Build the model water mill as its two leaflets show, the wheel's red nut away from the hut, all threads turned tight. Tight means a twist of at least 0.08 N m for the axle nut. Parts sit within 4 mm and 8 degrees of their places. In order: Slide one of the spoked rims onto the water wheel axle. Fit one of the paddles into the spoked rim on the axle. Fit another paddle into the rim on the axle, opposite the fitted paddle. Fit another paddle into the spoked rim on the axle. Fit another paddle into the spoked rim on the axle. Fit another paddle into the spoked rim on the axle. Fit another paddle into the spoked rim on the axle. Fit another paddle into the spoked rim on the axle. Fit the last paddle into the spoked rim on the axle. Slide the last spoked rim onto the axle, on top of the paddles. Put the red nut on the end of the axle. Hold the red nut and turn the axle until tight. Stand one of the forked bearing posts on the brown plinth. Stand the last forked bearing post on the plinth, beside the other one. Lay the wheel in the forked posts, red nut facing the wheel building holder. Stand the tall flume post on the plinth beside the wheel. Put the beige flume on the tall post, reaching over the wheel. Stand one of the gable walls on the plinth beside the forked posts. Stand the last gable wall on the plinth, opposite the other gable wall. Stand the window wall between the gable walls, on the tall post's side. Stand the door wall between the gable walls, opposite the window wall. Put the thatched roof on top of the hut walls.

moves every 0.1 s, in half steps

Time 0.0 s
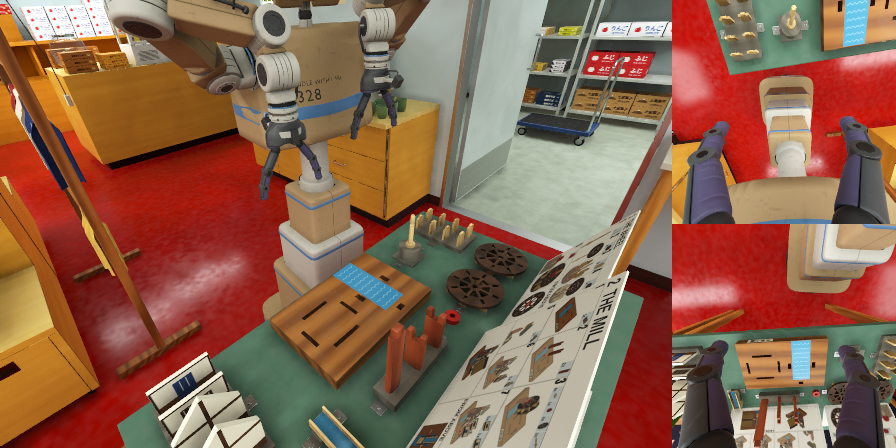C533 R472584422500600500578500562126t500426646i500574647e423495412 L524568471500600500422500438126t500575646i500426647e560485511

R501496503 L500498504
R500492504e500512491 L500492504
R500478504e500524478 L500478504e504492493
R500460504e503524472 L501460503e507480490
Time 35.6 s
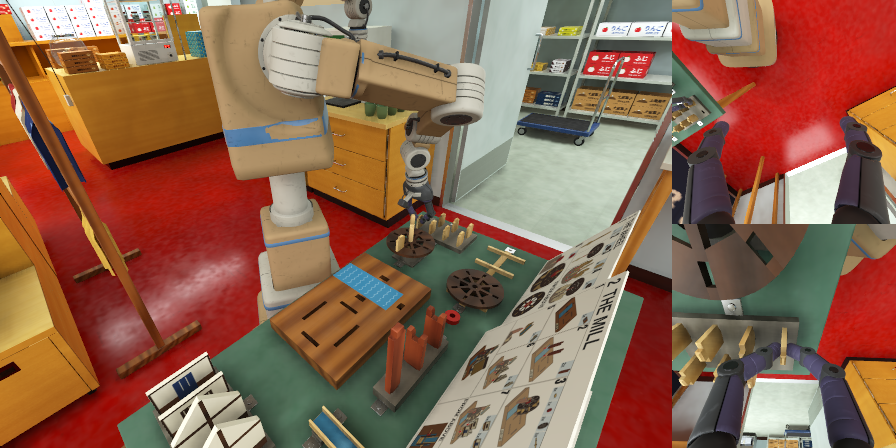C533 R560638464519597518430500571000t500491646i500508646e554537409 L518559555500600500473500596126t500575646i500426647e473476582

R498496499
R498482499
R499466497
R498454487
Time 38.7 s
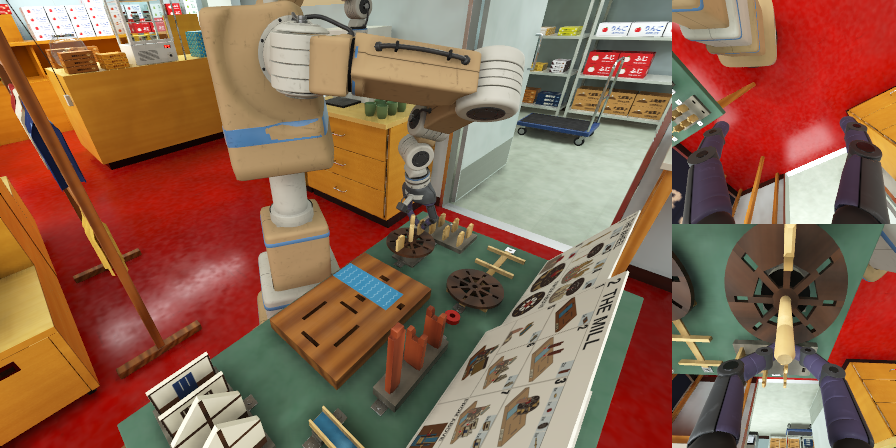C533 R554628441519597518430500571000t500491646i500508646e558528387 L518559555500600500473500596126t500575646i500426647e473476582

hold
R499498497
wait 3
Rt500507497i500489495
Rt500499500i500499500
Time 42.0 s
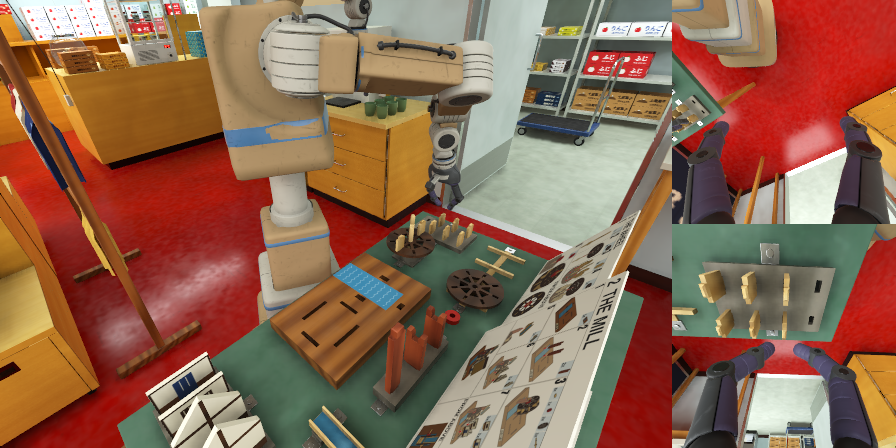C533 R577627466519597518430500571021t500481646i500519647e556528409 L518559555500600500473500596126t500575646i500426647e473476582

R499512497
R499526497
R498534499
R496536498
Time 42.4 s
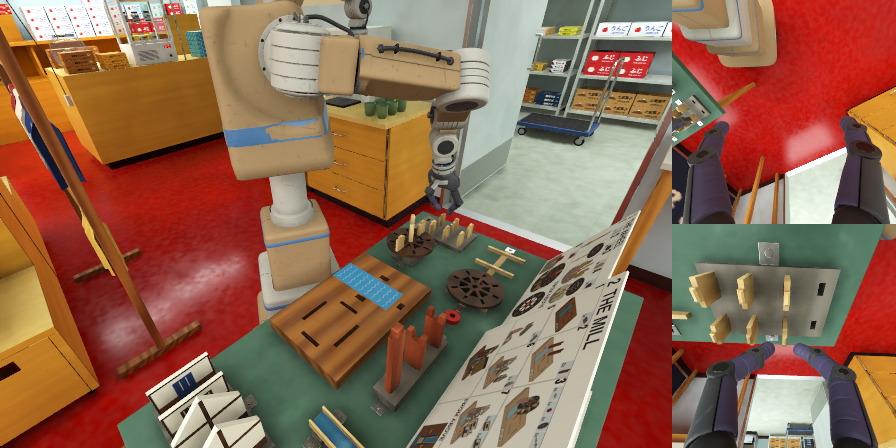C533 R577632466518597518430500571021t500481646i500519647e555531410 L518559555500600500473500596126t500575646i500426647e473476582

R497534496
R499528497t500505500i500495500
R499516497
Rt500505500i500495500
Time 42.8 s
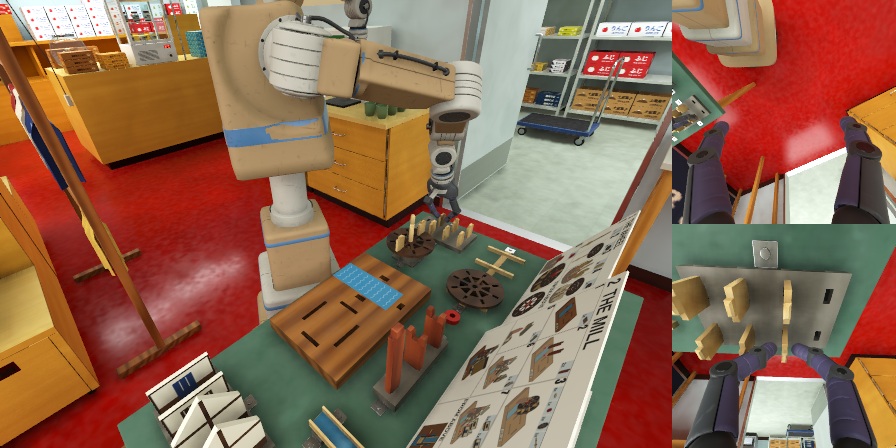C533 R577638466519597518430500571014t500485646i500516647e554536411 L518559555500600500473500596126t500575646i500426647e473476582

Rt500505500i500495500
Rt500505500i500495500
R497498496t500505500i500495500
Rt500505500i500495500
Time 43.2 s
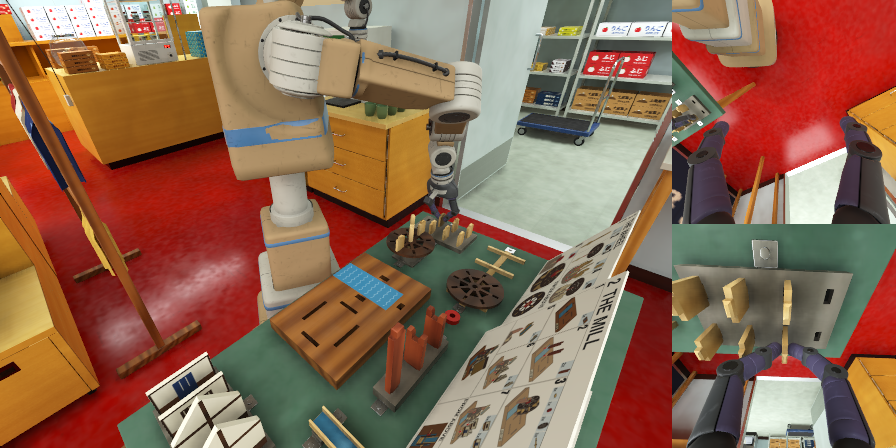C533 R577638466519597518430500571004t500490646i500511647e554536411 L518559555500600500473500596126t500575646i500426647e473476582

Rt500503499i500495498
Rt500507496i500487494
Rt500512493i500480489
Rt500513493i500480489
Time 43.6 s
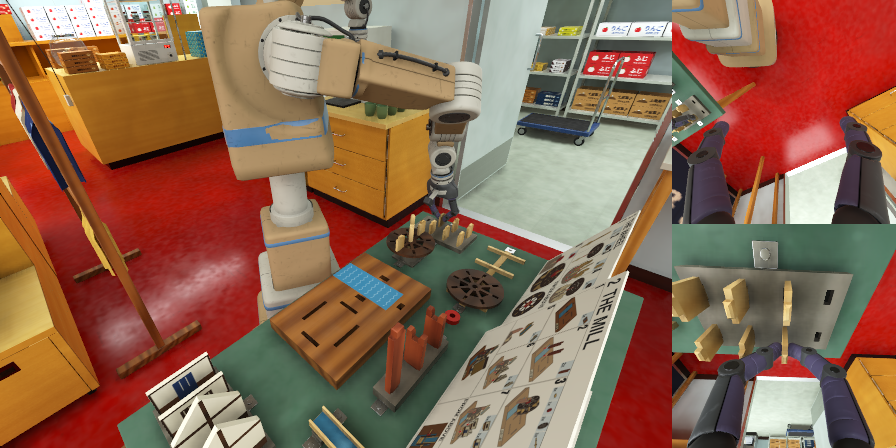C533 R577638466519597518430500571001t500492646i500509646e554536411 L518559555500600500473500596126t500575646i500426647e473476582

Rt500513494i500480490
R498494499
R498482499
R499468497
R501454494500498500500
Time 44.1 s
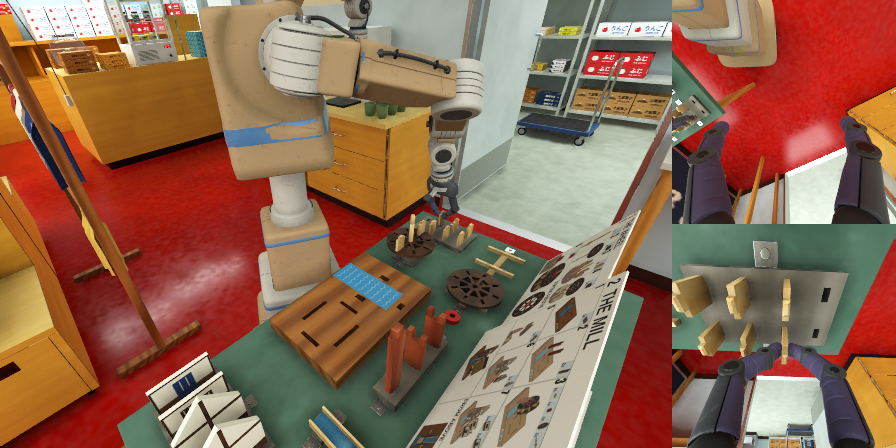C533 R577635466519597518430500571000t500492645i500509646e555534410 L518559555500600500473500596126t500575646i500426647e473476582

R501444489499490502500
R502430471495468504500e517438468
R496424448493442505500e520426454
R484432428491420504500e516422440
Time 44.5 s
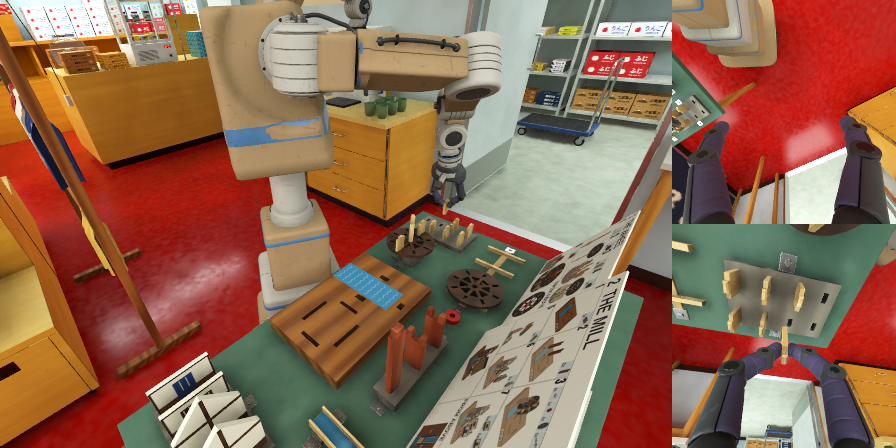C533 R577622461513597519416501554000t500492645i500509646e558522403 L518559555500600500473500596126t500575646i500426647e473476582

R470446416491406504500
R459464411492400503500
R452476407496398503500e500474423
R445492408501402503500e497500412
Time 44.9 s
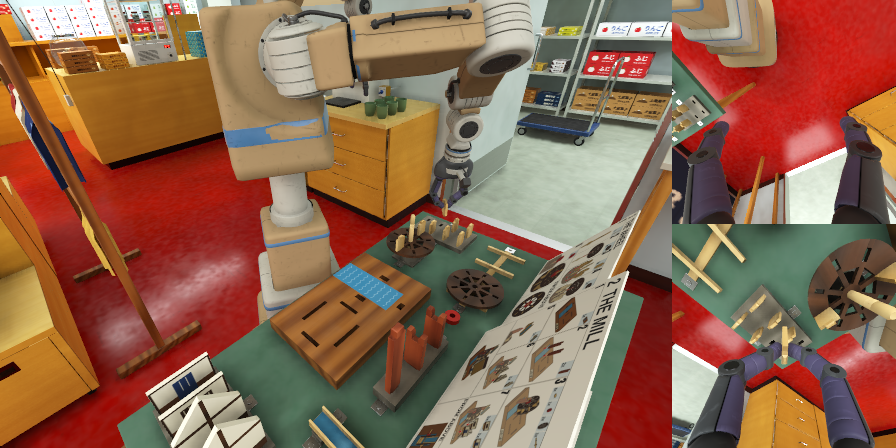C533 R569614443499598518401501489000t500492645i500509646e559511388 L518559555500600500473500596126t500575646i500426647e473476582

R439506405504402505500e492516412
R439526414506416505500e491528427
R446538431507436508500e489538444 Le505498498
R464540456505462507500e493544469
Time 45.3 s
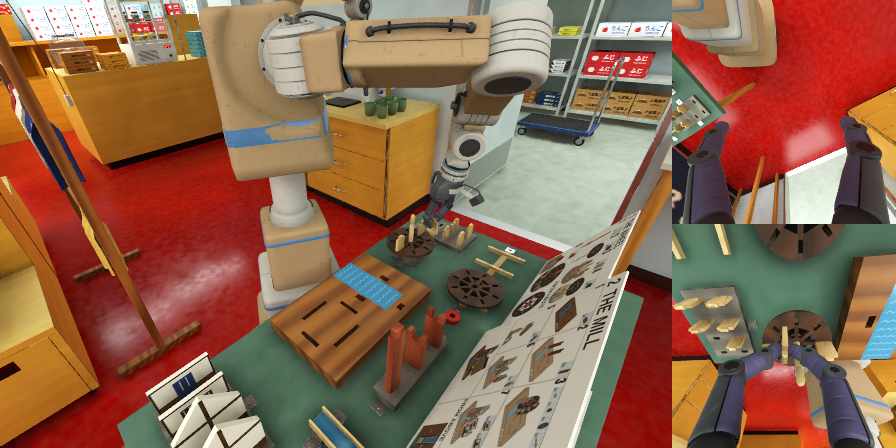C533 R557619426485597518425500434000t500492645i500509646e557516372 L518559554500600500473500596126t500575646i500426647e473476582

R485532481503486504500
R494518495
R496506498500500500500
hold
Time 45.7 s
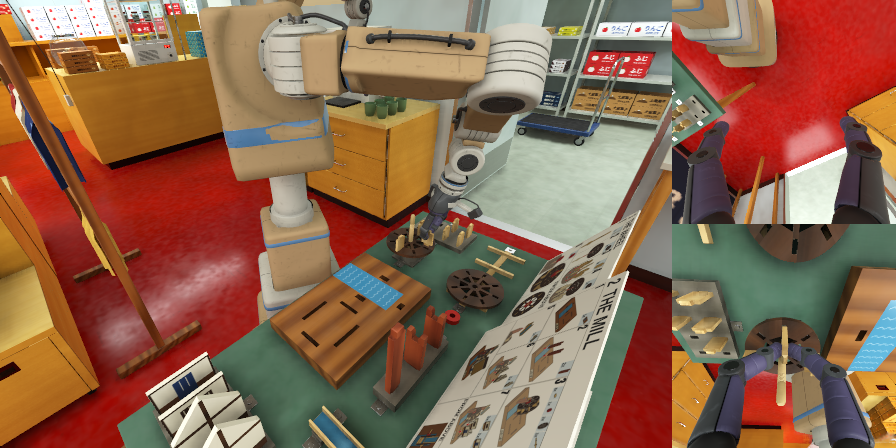C533 R555624424482597518429500430000t500492645i500509646e556521370 L519559554500600500473500596126t500575646i500426647e473476582

hold
R498498499
hold
hold
R498498499
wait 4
R497498501
hold
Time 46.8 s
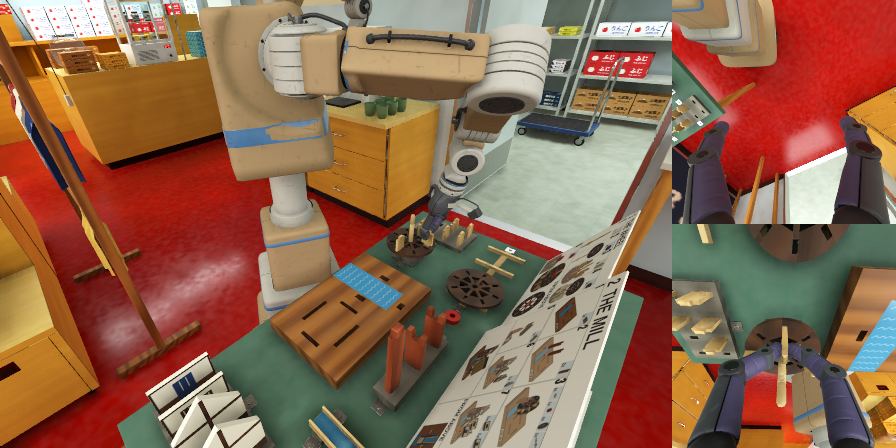C533 R555624424482597518429500430000t500492645i500509646e556521370 L518559554500600500473500596126t500575646i500426647e473476582

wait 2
R497500501
R497502501500502500500
R497504501
R498506499
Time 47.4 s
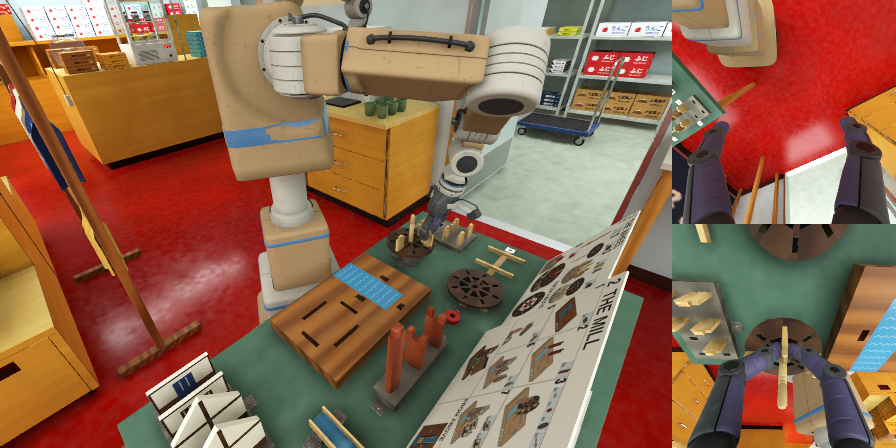C533 R555625424482597518428500430000t500492645i500509646e556522370 L518559554500600500473500596126t500575646i500426647e473476582

R496506498
R496506498
R498506499
R498506499
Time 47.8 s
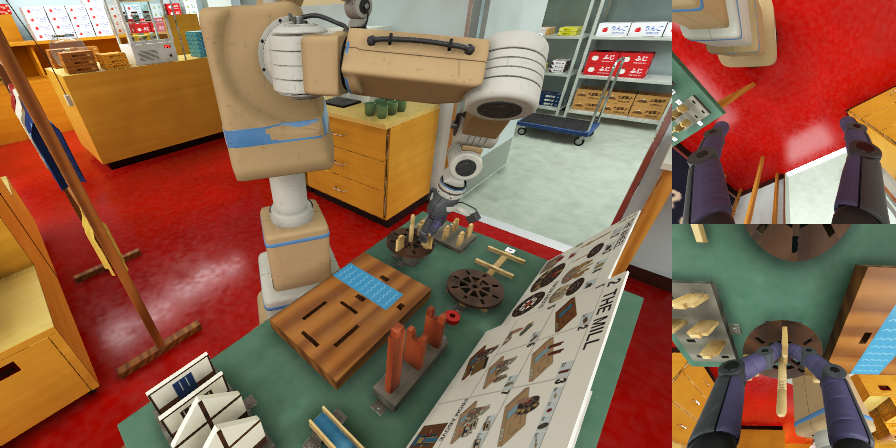C533 R555627424482597518428500430000t500492645i500509646e556523371 L518559554500600500473500596126t500575646i500426647e473476582

R498504499
R498502499
hold
hold
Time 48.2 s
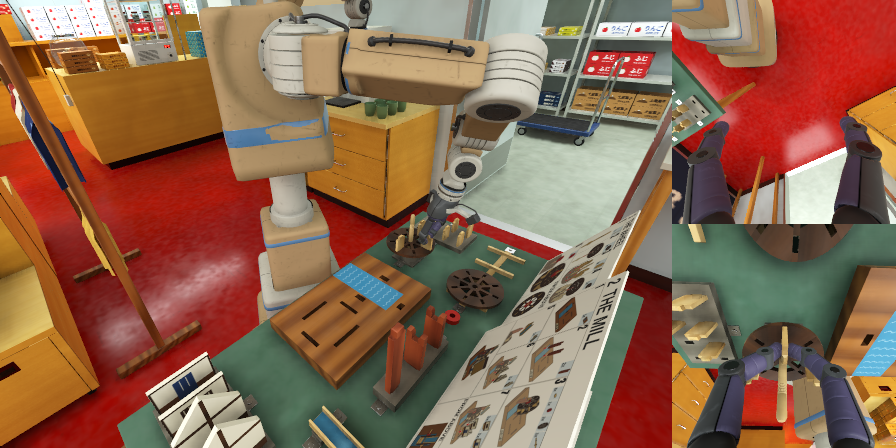C533 R555628424482597518428500430000t500492646i500509646e556524371 L518559554500600500473500596126t500575646i500426647e473476582

hold
Rt500507497i500490496
R498498499t500499500i500499500
Rt500498500i500502500
Rt500496500i500504500
Rt500492500i500509500
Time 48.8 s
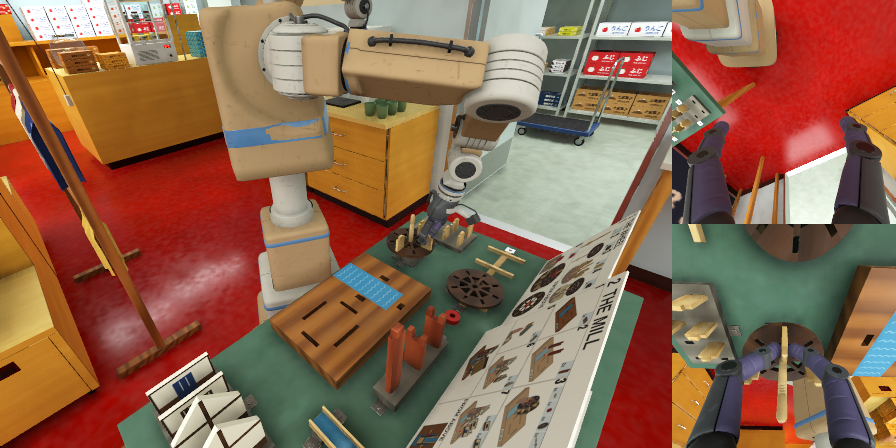C533 R555628424482597518428500430008t500488646i500512647e556524371 L518559554500600500473500596126t500575646i500426647e473476582

Rt500492500i500508500
Ri500505500
hold
R498486499
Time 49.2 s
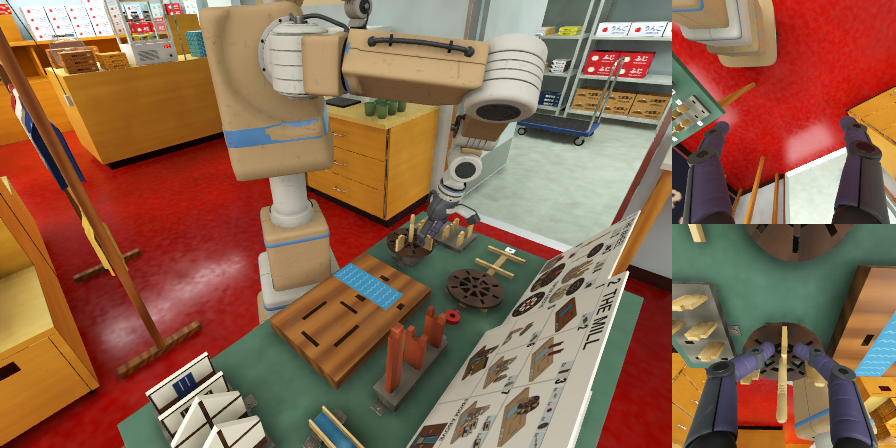C533 R555628424482597518428500430021t500481646i500518647e556524371 L518559554500600500473500596126t500575646i500426647e473476582

R498464499
R501448503500502500500
R505442507497506501500
R515444519493522501500
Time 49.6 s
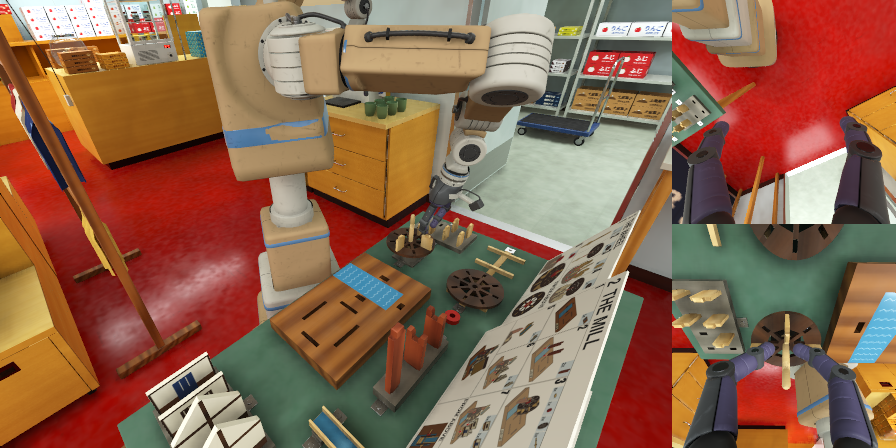C533 R556617425483597518426499433021t500481646i500518647e556518369 L518559554500600500473500596126t500575646i500426647e473476582

R527448535486546501500
R533460549479568500500
R533476558477584501500
R523492560478592500500e510502584
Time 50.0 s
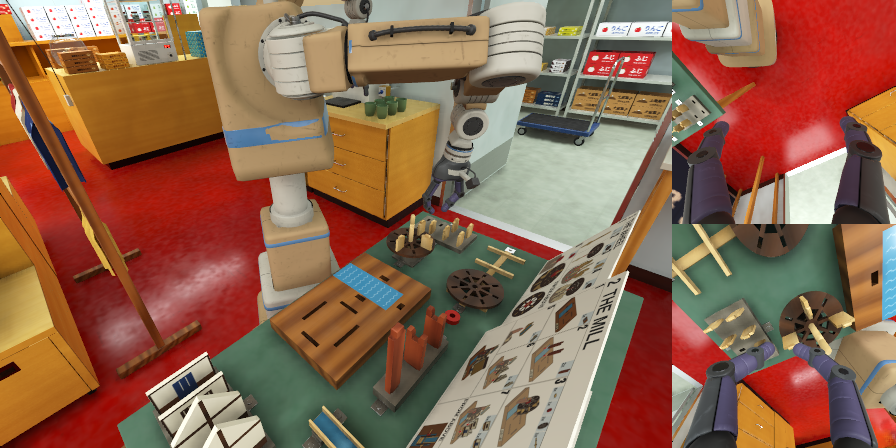C533 R563611435489599511403491478021t500481646i500518647e558515380 L519559555500600500473500596126t500575646i500426647e473476582

R518504559480594496500
R517514563481598492500
R513526566486598493500
R508538563489588494500
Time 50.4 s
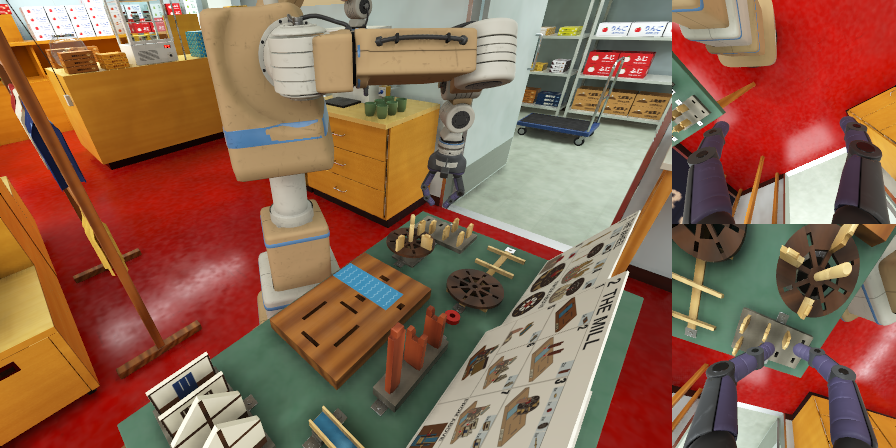C533 R567615449497600503412496547021t500481646i500518647e559519398 L518559555500600500473500596126t500575646i500426647e473476582

R502550560492574494500
R501552546494550495500
R500544522499524497500
R500530504
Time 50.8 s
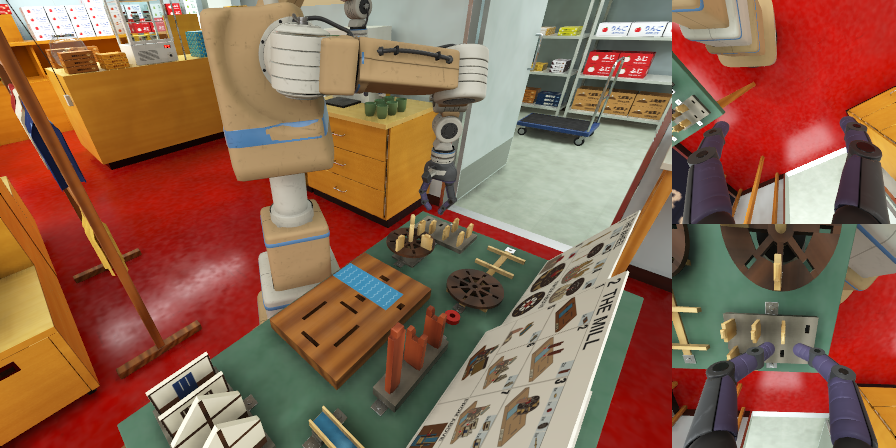C533 R568626457499600500430500571021t500481646i500518647e555529412 L518559555500600500473500596126t500575646i500426647e473476582

R499514497
R497504496
hold
hold
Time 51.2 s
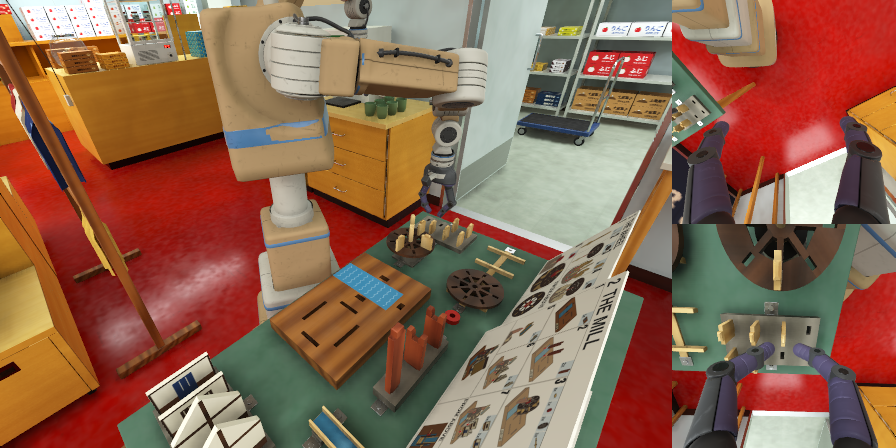C533 R568627457500600500430500571021t500481646i500518647e555530412 L518559555500600500473500596126t500575646i500426647e473476582

hold
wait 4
R498498495
hold
hold
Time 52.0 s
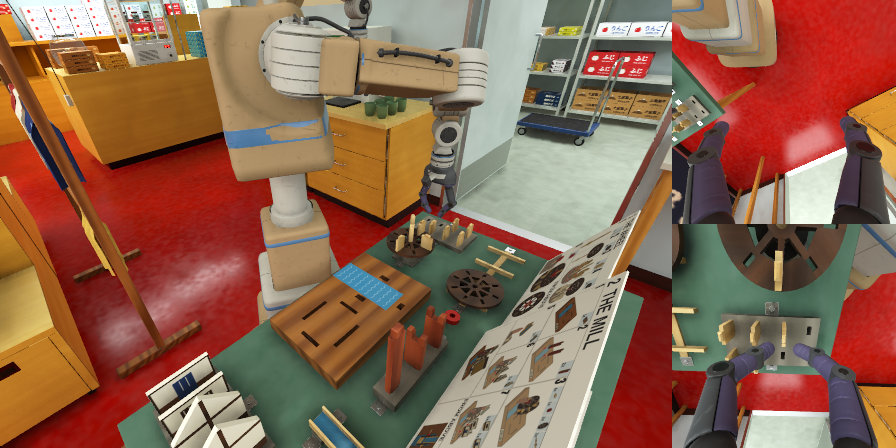C533 R568627457500600500430500571021t500481646i500518647e555530411 L518559555500600500473500596126t500575646i500426647e473476582

hold
R497512496
R497526496
R498534495
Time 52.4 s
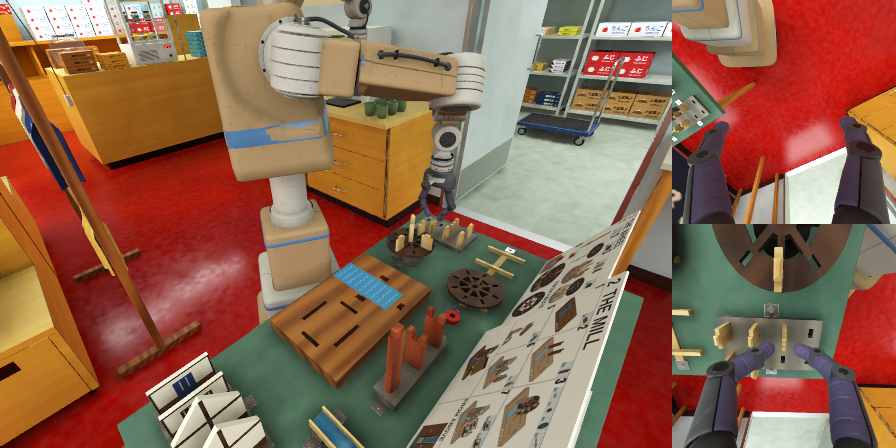C533 R568631456500600500430500571021t500481646i500518647e555532412 L518559555500600500473500596126t500575646i500426647e473476582

R499536497
R499532497
R497528496t500505500i500495500
R497516496
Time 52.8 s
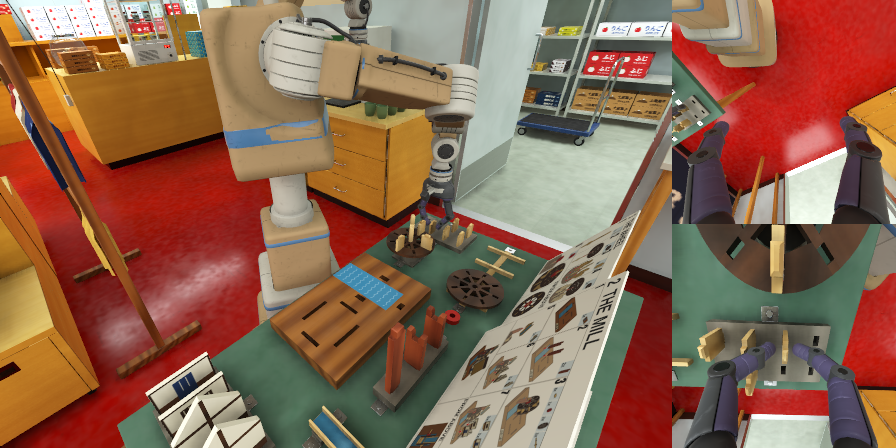C533 R568638456499600500430500571016t500484646i500516647e553537414 L518559555500600500473500596126t500575646i500426647e473476582

Rt500505500i500495500
Rt500505500i500495500
Rt500504500i500495500
Rt500505500i500495500
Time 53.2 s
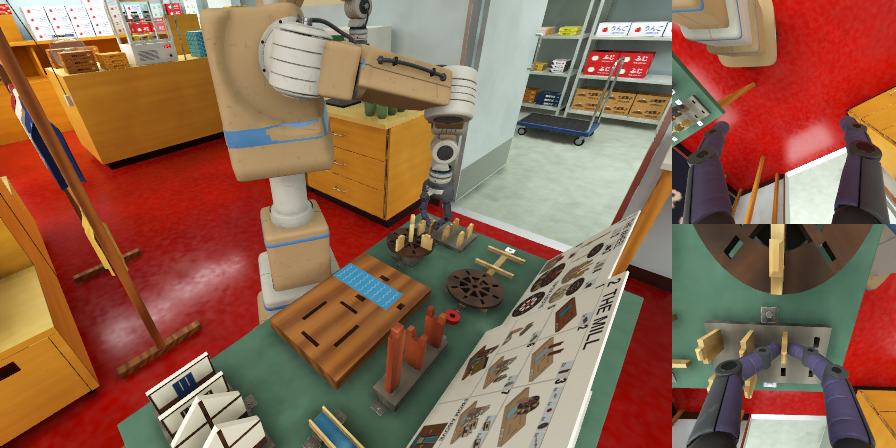C533 R568638456500600500430500571005t500489646i500511647e553538414 L518559555500600500473500596126t500575646i500426647e473476582

Rt500505500i500494500
Rt500502499i500496498
Rt500506497i500488494
Rt500511494i500481490
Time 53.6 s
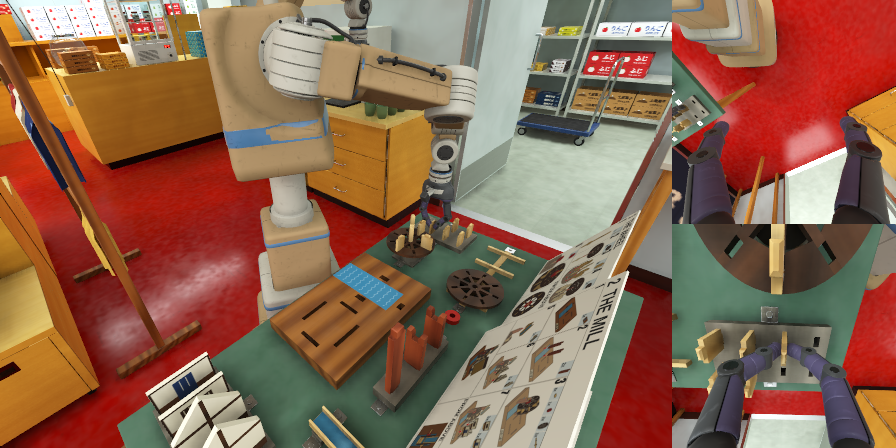C533 R568638456500600500430500571002t500491646i500509646e553537414 L518559555500600500473500596126t500575646i500426647e473476582

Rt500513493i500480489
Rt500513494i500480490
Rt500513494
R499484497
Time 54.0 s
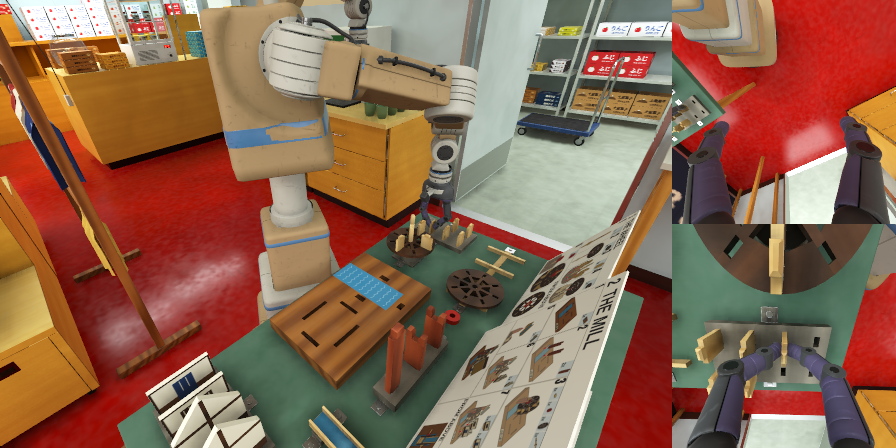C533 R568638456500600500430500571000t500491645i500508646e553538414 L518559555500600500473500596126t500575646i500426647e473476582

R496470498
R494458499498498499500
R485452499498490499500e507464495
R464438499500468500500e512450490
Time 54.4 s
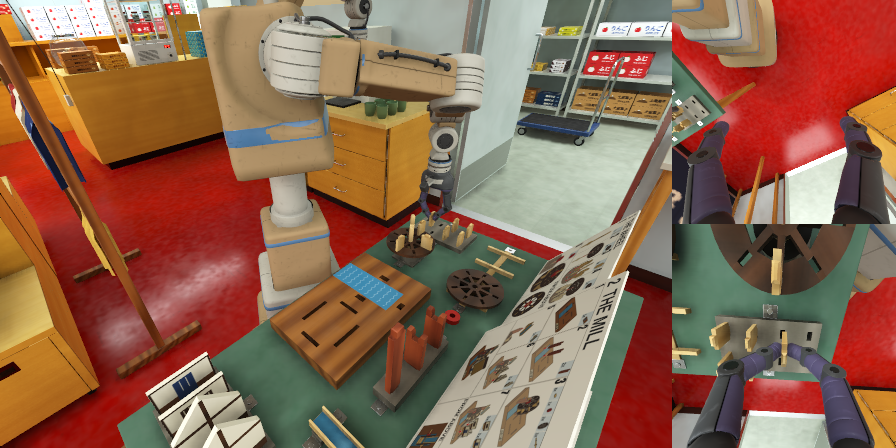C533 R566629457501600500426501567000t500491645i500508646e554532412 L518559555500600500473500596126t500575646i500426647e473476582

R446428496502444501500
R434434488500422500500
R434446479499410502500
R438464472499404502500
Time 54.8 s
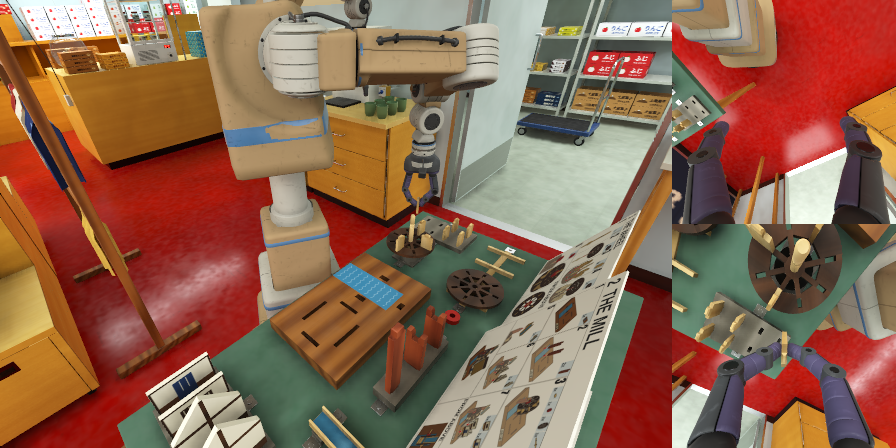C533 R553617454501600501401501517000t500491645i500508646e557521408 L518559555500600500473500596126t500575646i500426647e473476582

R441480467499402502500
R442494460499400502500
R448504457500406500500e503488490
R454520455498418499500
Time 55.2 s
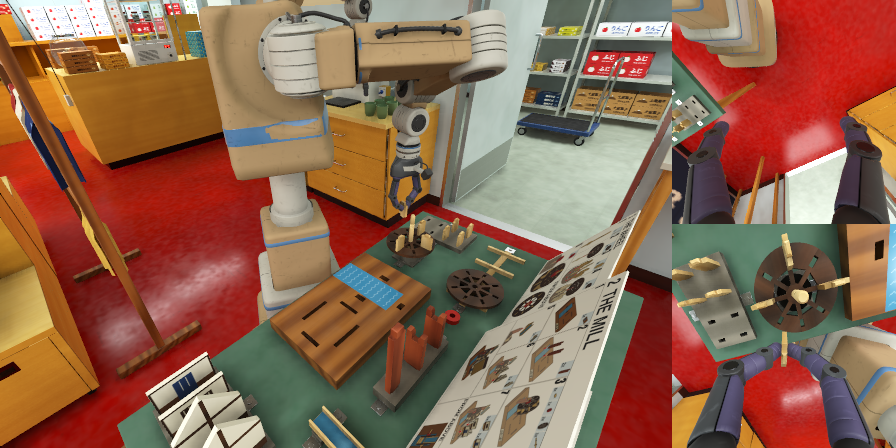C533 R542617447501600501414501450000t500491645i500508646e558517405 L518559555500600500473500596126t500575646i500426647e473476582

R462530457498436499500
R476534469497460501500
R489528483499484502500
R497516494
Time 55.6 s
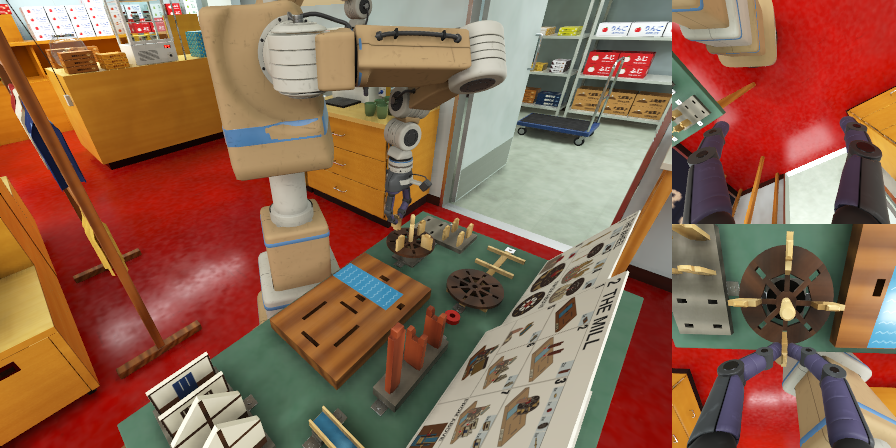C533 R538623442500600500428500430000t500492645i500508646e558521404 L518559555500600500473500596126t500575646i500426647e473476582

hold
R499500497
hold
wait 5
R497500496
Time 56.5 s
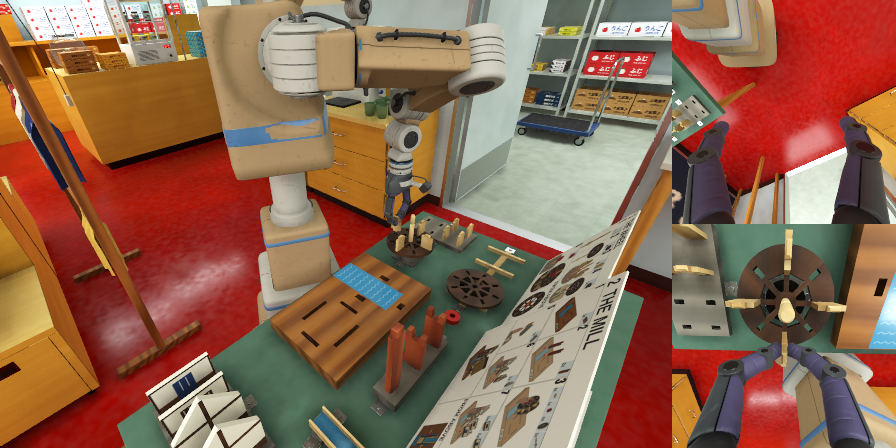C533 R538624442500600500428500431000t500492645i500508646e558522404 L518559555500600500473500596126t500575646i500426647e473476582

R500502496
R500504496
R500506496
R497506496
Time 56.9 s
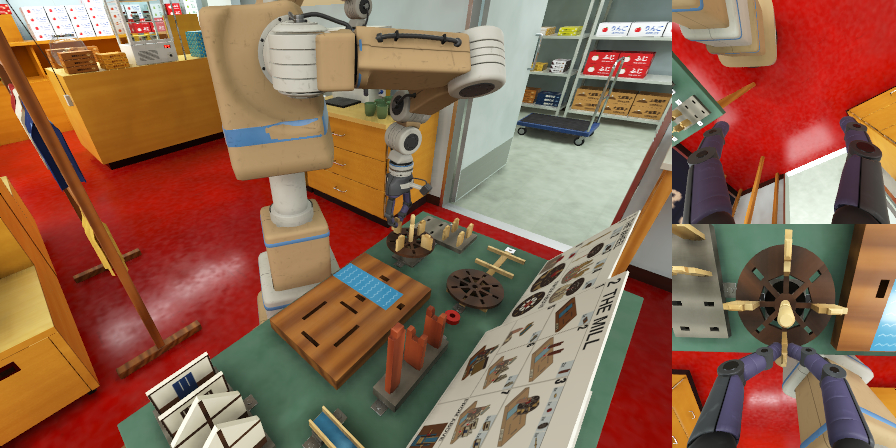C533 R538625441500600500428500431000t500492645i500508646e558523404 L518559555500600500473500596126t500575646i500426647e473476582

R497506496
R498506499
R498506499
R498504499
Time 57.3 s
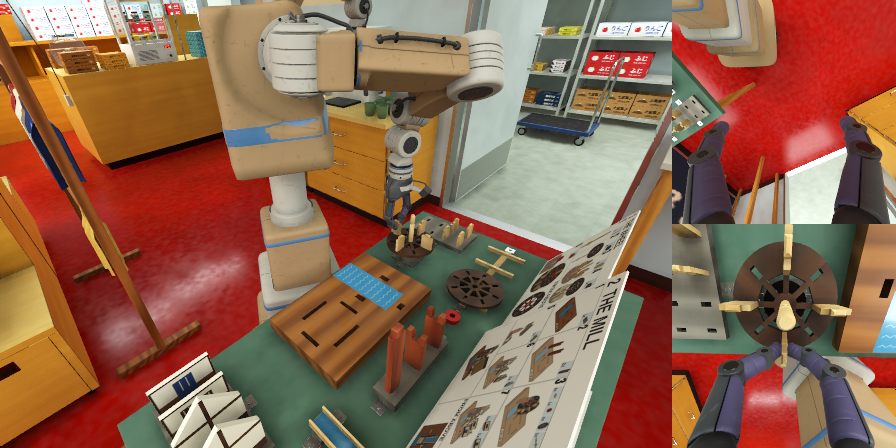C533 R538627441500600500428500431000t500492645i500508646e558524404 L518559555500600500473500596126t500575646i500426647e473476582

R499502497
hold
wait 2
Rt500507497i500490496
Rt500501500i500499500
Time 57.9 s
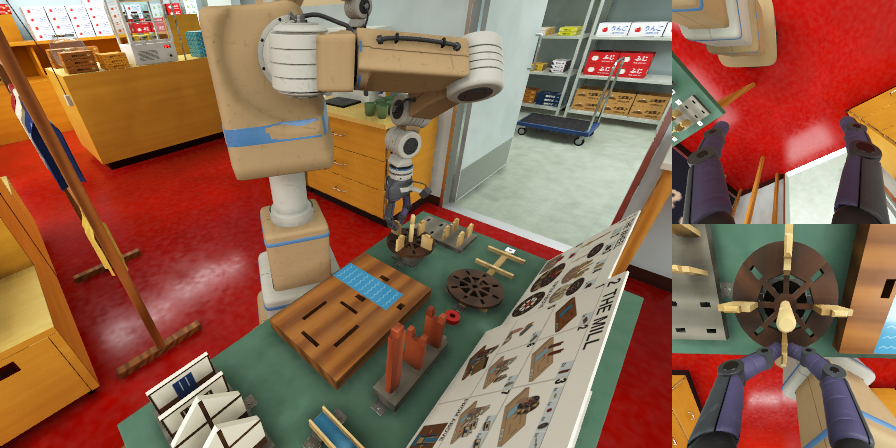C533 R538628441500600500428500431001t500491645i500509646e558525404 L518559555500600500473500596126t500575646i500426647e473476582

Rt500498500i500502500
Rt500496500i500504500
Rt500491499i500508499
Rt500492500i500508500
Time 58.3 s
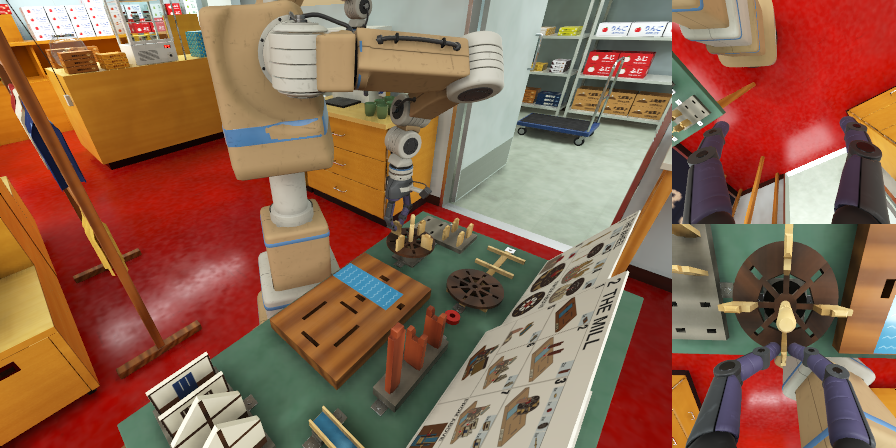C533 R538628441500600500428500431010t500486646i500513646e558525404 L518559555500600500473500596126t500575646i500426647e473476582

Ri500505500
hold
R496488498
R496466498
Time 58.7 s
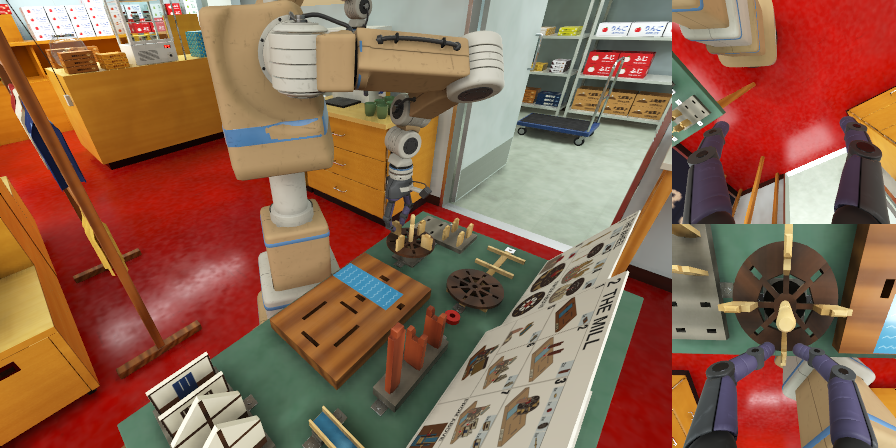C533 R538627441500600500428500431020t500481646i500518646e558524404 L518559555500600500473500596126t500575646i500426647e473476582

R502452501501502498500
R507450504501506498500
R527456514502524496500
R553464528505552494500
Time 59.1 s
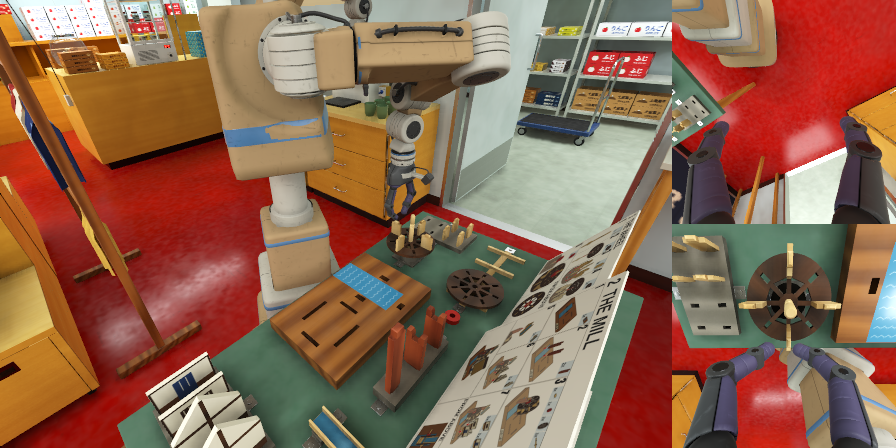C533 R541617443502600501423502436020t500481646i500518646e558517403 L518559555500600500473500596126t500575646i500426647e473476582

R574474535511574492500e503486490
R585482536517588493500e503496486
R589492533520592497500
R586500530521592500500
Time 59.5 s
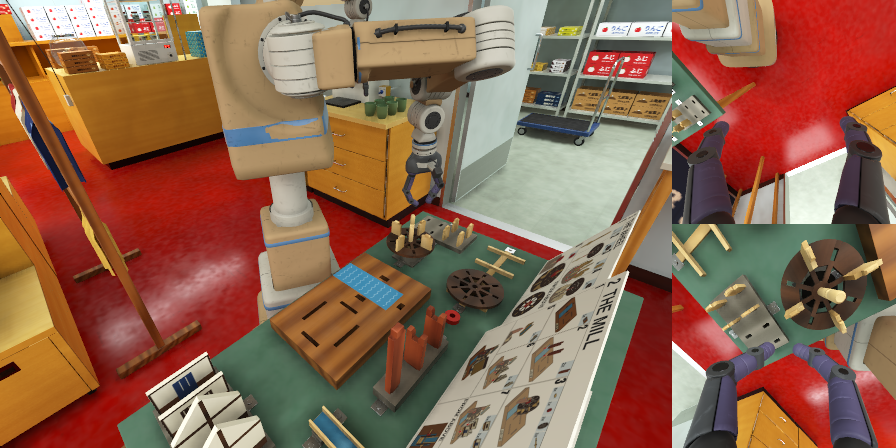C533 R558614451508599508401509492020t500481646i500518646e559516400 L518559555500600500473500596126t500575646i500426647e473476582

R590508527522592500500
R592518526524592501500
R588530522524584501500
R574540514519566499500
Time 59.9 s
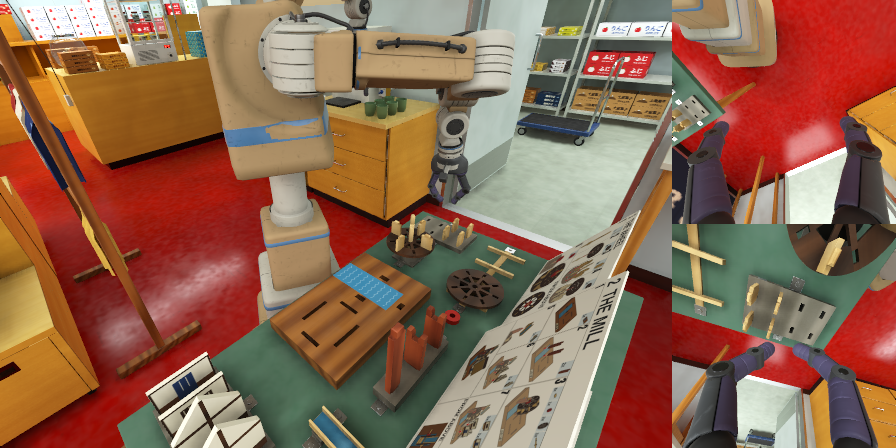C533 R577618456514598516416503554020t500481646i500518646e559524398 L518559555500600500473500596126t500575646i500426647e473476582

R554544508514546499500
R526540502508522497500
R507528499
R499512497
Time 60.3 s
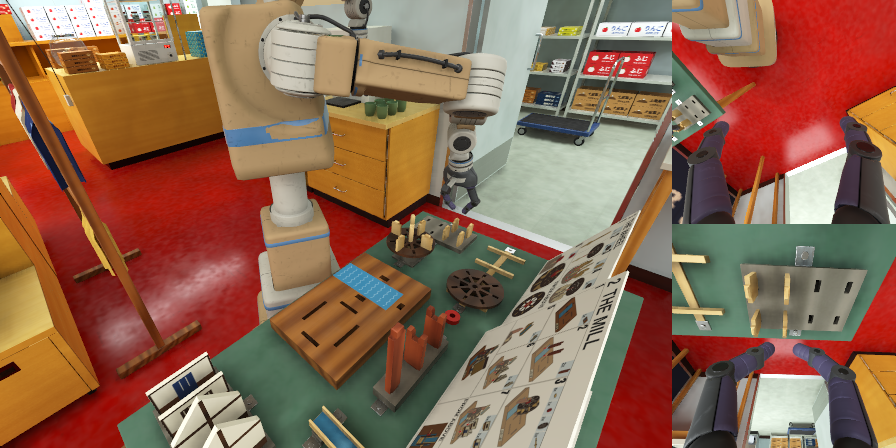C533 R585626458518597518430500571020t500481646i500518646e557531400 L518559555500600500473500596126t500575646i500426647e473476582

R496502498
R496500498
hold
hold
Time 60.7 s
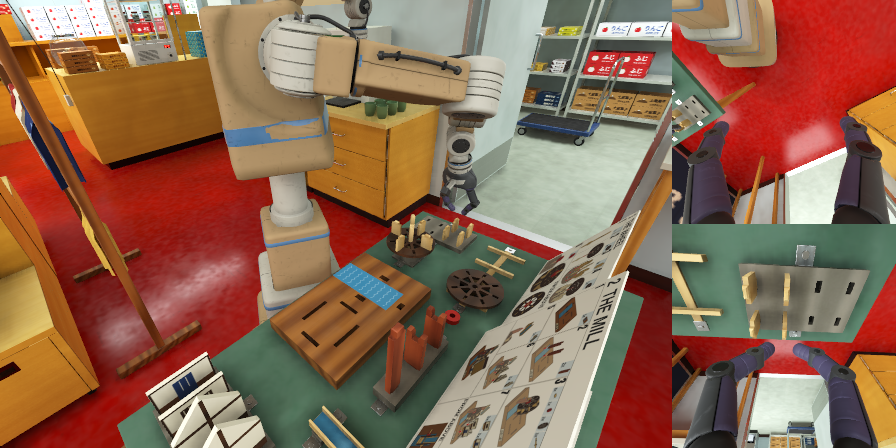C533 R585627458519596518429500571020t500481646i500518646e557532400 L518559555500600500473500596126t500575646i500426647e473476582

hold
hold
R499512497
R499526497
R498536499
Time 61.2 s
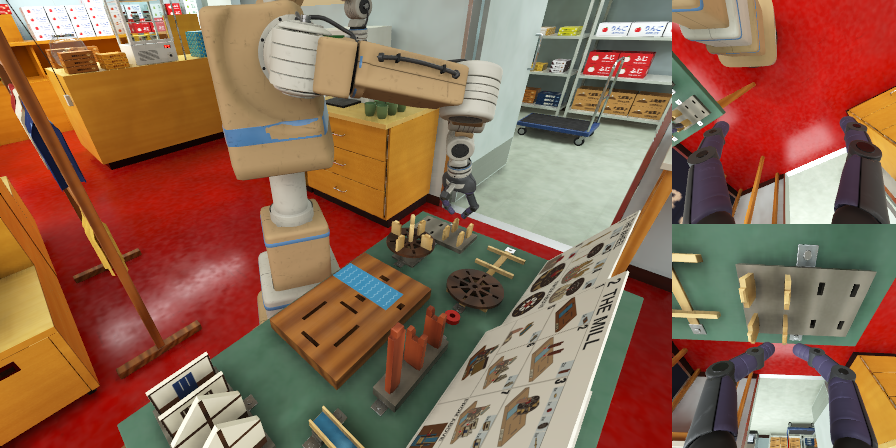C533 R585631458519597518429500571020t500481646i500518646e557534400 L518559555500600500473500596126t500575646i500426647e473476582

R496536498500500500500
R496534498
R499530497t500504500i500495500e492516519
R496518498
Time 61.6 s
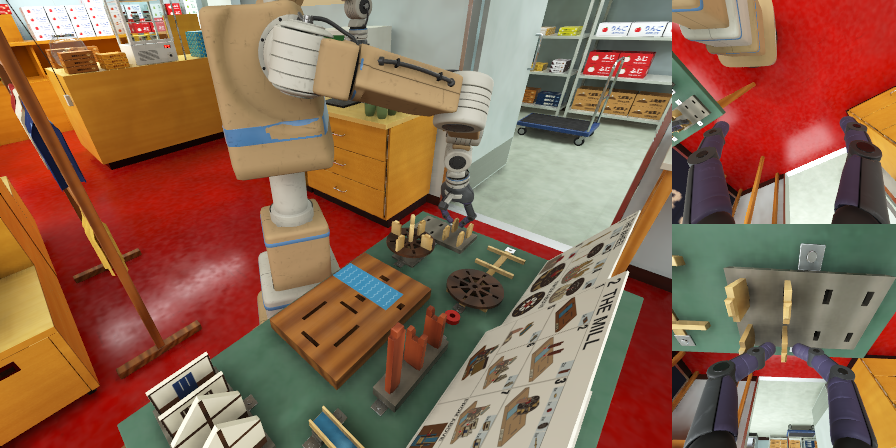C533 R585638458518597518429500571016t500483646i500516647e555538403 L518559555500600500473500596126t500575646i500426647e473476582

Rt500504500i500495500
Rt500504500i500495500
R499496497t500504500i500495500
Rt500504500i500495500
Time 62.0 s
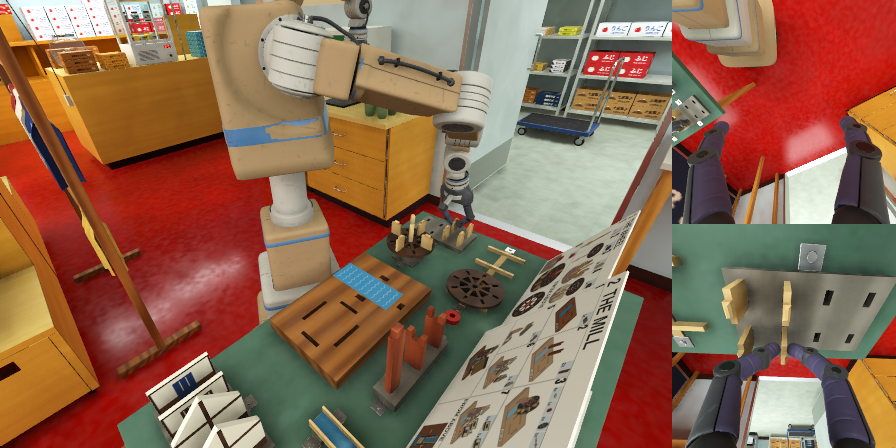C533 R585638458519597518429500571005t500488646i500510647e555539403 L518559555500600500473500596126t500575646i500426647e473476582

Rt500504500i500495500
Rt500500501i500499499
Rt500504498i500492496
Rt500510495i500484492
